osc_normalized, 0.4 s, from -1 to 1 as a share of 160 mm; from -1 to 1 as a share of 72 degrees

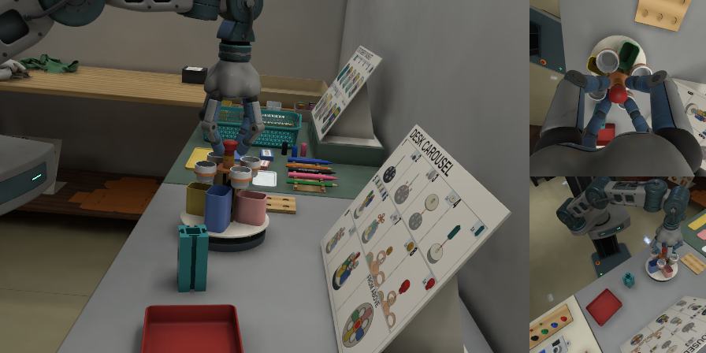R 510 229 194, 0 0 -100, 94 -35 0, 41, tips 0 -30 157, 30 0 157, 0 30 157, -30 0 157. Camera 808 -699 470, -22 92 -33, 96 26 8

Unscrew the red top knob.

[0.001, 0.004, -0.002, -0.002, 0.000, -0.714, 0.50, 0.000, 0.000, 0.000, 0.000, 0.000, 0.000, 0.000, 0.000, 0.000, 0.000, 0.000, 0.000]
